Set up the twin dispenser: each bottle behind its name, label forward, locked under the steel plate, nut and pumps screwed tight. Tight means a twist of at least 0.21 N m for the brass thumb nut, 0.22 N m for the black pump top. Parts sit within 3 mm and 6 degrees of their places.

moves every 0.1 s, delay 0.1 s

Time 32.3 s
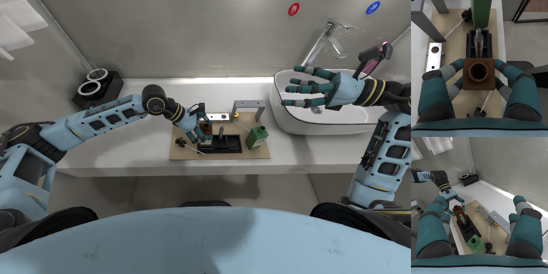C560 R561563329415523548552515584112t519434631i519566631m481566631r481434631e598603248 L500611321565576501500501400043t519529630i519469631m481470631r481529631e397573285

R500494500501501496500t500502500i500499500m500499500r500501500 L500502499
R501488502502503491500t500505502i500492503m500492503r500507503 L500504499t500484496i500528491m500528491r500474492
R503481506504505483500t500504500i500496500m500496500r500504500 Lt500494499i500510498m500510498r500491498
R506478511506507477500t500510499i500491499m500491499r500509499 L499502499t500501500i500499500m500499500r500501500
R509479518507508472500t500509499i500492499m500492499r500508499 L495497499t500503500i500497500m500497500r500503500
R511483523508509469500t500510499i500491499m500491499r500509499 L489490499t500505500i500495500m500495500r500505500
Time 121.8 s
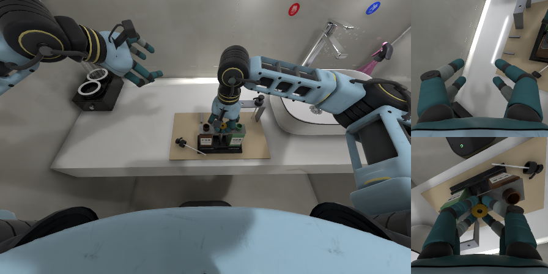C560 R515600321500600500407500538003t518492632i519511631m481512632r481488632e588555301 L460558346544564563532554422051t519534631i519466631m481466631r481534631e378546267

R500501499500536500500t500505498i500497499m500495498r500506498e501498500
R501501499500556500500t500510496i500492496m500489495r500512495
R501500499500567500500t500512495i500487493m500483492r500517492
R501500499500569500500t500510495i500487493m500482492r500516492
R500499499500570500500m500486494
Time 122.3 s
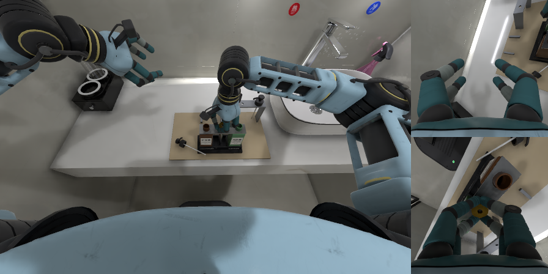C560 R515601321500600499460501592000t519496630i519507630m481507630r481494630e588555300 L460558346544564563532554422051t519534631i519466631m481466631r481534631e378546267

R500499499501570500500m500487494
R501499499501570500500
R501499499501570501500
R501499499500570501500
R501499498500570500500
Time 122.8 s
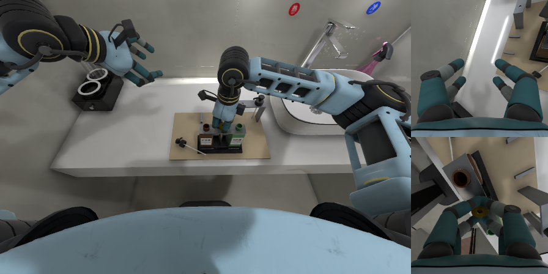C560 R515601321500600500562500579000t520499629i519506629m481507630r481494630e588556300 L460558346544564563532554422051t519534631i519466631m481466631r481534631e378546266

R501499498500570500500
R501499498501570500500
R501499498501570500500
R501499498500570500500
R501499498500570500500
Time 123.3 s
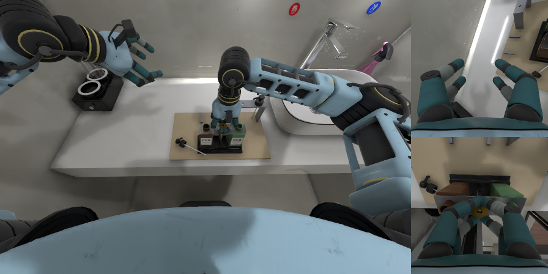C560 R515601321500600500596500473000t520499629i519506629m481507630r481494630e588557300 L460558345544564563532554422051t519534631i519466631m481466631r481534631e378546266

R501499498500570500500
R501499498500570500500
R501499498500570500500
R500499498500570500500
R500499498500570499500
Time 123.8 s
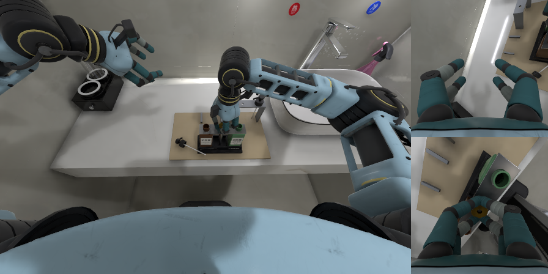C560 R515601321500600500532500405000t520499629i519505629m481507630r481494630e588559300 L460558345544564563532554422051t519534631i519466631m481466631r481534631e378546266

R500499498500570500500
R500499498500557500500
R500499498500534500500
R500499498500514500500
hold
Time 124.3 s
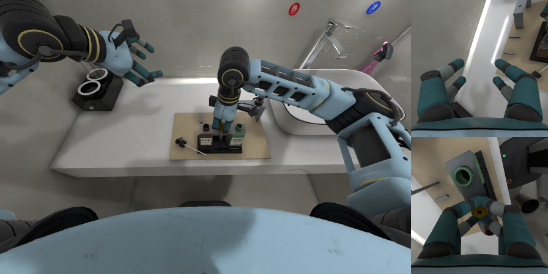C560 R515601321500600500461500408000t520499629i519505629m481507630r481494630e587561300 L460558345544564563532554422051t519534631i519466631m481466631r481534631e378546266

hold
hold
R500499499500513500500
R500499499500527500500e501493501
R500499498500537500500e500487502
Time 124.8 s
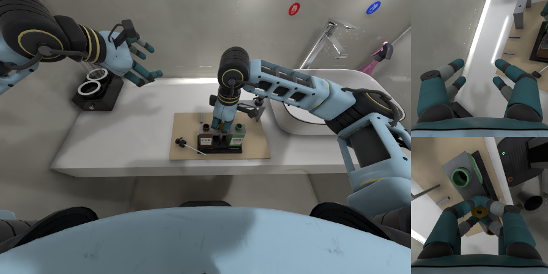C560 R515601321500600500448500415000t520498629i519505629m481507630r481494630e587560300 L460558345544564563532554422051t519534631i519466631m481466631r481534631e378546266

R500499499500537500500
R501499499500526500500
hold
hold
hold
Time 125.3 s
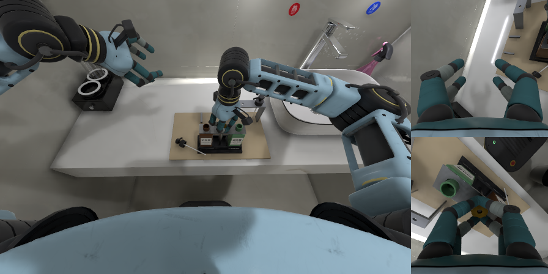C560 R515601321500600500422500437000t520497629i519504628m481506630r481495629e588558300 L460558346544564563532554422051t519534631i519466631m481466631r481534631e378546266

hold
R500499498500524500500r500511495
R500499498500545500500
R500499499500542500500
R501499499500523500500
Ri500492496
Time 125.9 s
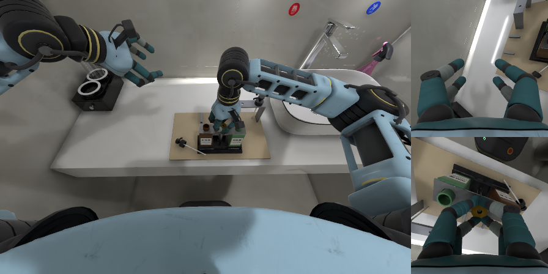C560 R515601321500600500404500473000t520495630i519503628m481508630r481498628e587559300 L460558346544564563532554422051t519534631i519466631m481466631r481534631e378546266

hold
hold
R500499498500486500500
R500499498500474500500r500507496
R501499498500476500500t499505497i500497498m500493496r500501498
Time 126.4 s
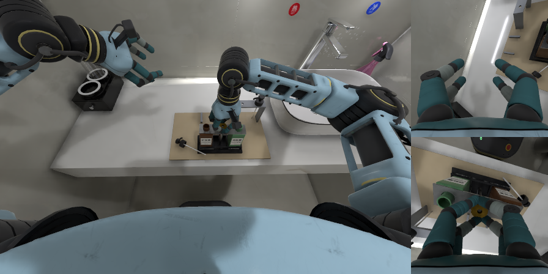C560 R515601321500600499406500467000t520494631i519505628m481507630r481498629e587558300 L460558346544564563532554422051t519534631i519466631m481466631r481534631e378546266

Rt499493500i500508501m500506500r500491501
Rt499484502i500515503m500514502r500484502
R501499499500499500500t499483502i500516503m500516502r500484502
Ri500514502m500513502r500485502
Rt500496500i500506501m500506501r500493501
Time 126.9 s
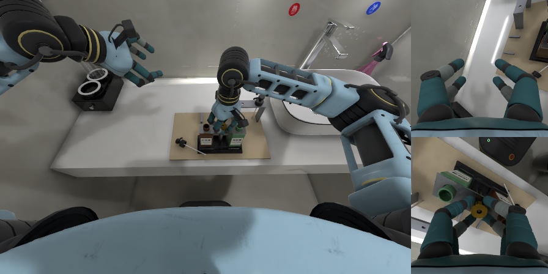C560 R515601321500600499413500452025t519479631i519520631m481520631r481480631e588558300 L460558346544564563532554422051t519534631i519466631m481466631r481534631e378546267

Ri500501500m500501500r500499500
R500499499500496500500
R500493498500477500500
R501487498500454500500
R501487499500438500500
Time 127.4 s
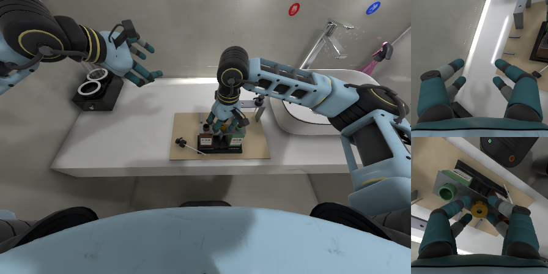C560 R515599321501600499427500432027t519478631i519522631m481522631r481478631e587557301 L460558346544564563532554422051t519534631i519466631m481466631r481534631e378546267

R501492499500432500500
R500497500500431500500
R500499499500430500500
R500499499500431501500
R501500498500431501500
